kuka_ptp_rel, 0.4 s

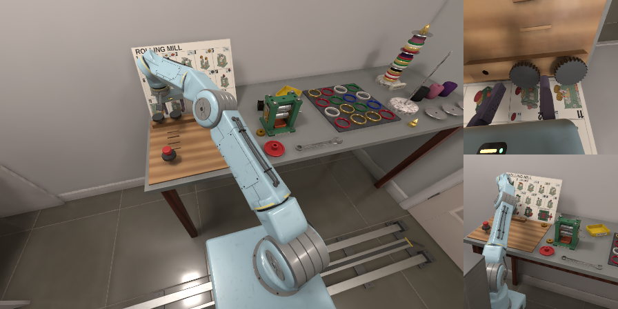R joints -14 61 34 38 -62 104 -6, 694 278 77, 0 0 -100, -13 99 0, 61. Torso joints 375. Base. Camera 14 166 557, 61 -16 -78, -25 -97 0

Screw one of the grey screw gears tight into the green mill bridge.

PTP_REL {A1 1.09, A2 0.12, A3 0.57, A4 3.20, A5 1.02, A6 -3.66, A7 2.50}
